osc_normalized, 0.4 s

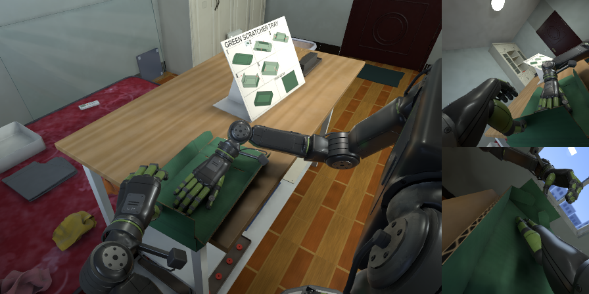R 474 9 739, 14 30 -95, 1 95 30, 29, tips 55 104 74, 27 143 97, 4 153 102, -18 145 97, -40 123 85. L 484 151 902, 34 -63 -70, -32 62 -71, 55, tips 14 -12 124, 21 -82 126, 4 -82 125, -12 -82 122, -28 -85 109. Base. Camera 131 437 1384, 43 -65 -63, -83 -56 0

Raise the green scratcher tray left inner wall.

[0.001, -0.002, -0.001, 0.000, 0.000, 0.000, 0.71, 0.000, 0.000, 0.000, 0.000, 0.000, 0.000, -0.006, 0.004, -0.005, 0.000, 0.000, 0.000, 0.000, 0.000, 0.000, 0.000, 0.048, 0.150, 0.050, 0.039, 0.048, -0.07, 0.000, 0.000, 0.000, 0.000, 0.000, 0.000, 0.000, 0.000, 0.000, 0.000, 0.000, 0.000, 0.000, 0.000, 0.000, 0.000, 0.000, 0.000]
